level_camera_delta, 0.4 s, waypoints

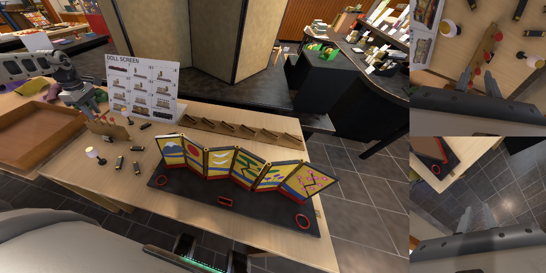R 510 243 139, 0 100 0, 65 0 76, 24. L -472 368 464, 0 100 0, -2 0 -100, 31. Base. Head 16 48. Camera 505, 0 74 67, 100 0 0

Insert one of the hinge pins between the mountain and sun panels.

R500500500500500500501 L500506500500500500500
